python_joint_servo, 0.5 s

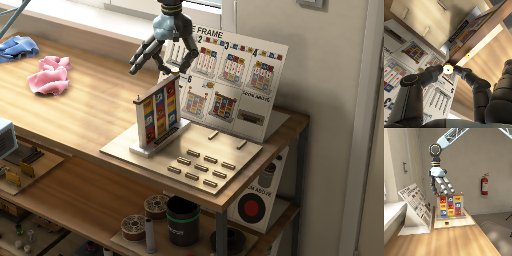R joints 51 39 38 98 -29 53 -125, 687 -281 218, 1 0 -100, -54 84 0, 22, tips 0 -23 176, 30 124 157, 0 22 179, -30 124 157. Torso joints 514. Camera -780 -1179 1075, 73 42 -53, 48 -88 -3
arm.servo_j([0.898, 0.681, 0.667, 1.711, -0.505, 0.920, -2.176])
arm.gripper.move(0.022)
arm.move_thumb(0.000, -0.023, 0.176)
arm.move_index(0.030, 0.124, 0.157)
arm.move_middle(0.000, 0.022, 0.179)
arm.move_ring(-0.030, 0.124, 0.157)
torso.move(0.514)

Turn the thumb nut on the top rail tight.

arm.servo_j([0.733, 0.621, 0.429, 1.711, -0.322, 0.871, -1.367])
arm.gripper.move(0.004)
arm.move_thumb(0.000, -0.015, 0.173)
arm.move_index(0.030, 0.111, 0.168)
arm.move_middle(0.000, 0.008, 0.173)
arm.move_ring(-0.030, 0.112, 0.167)
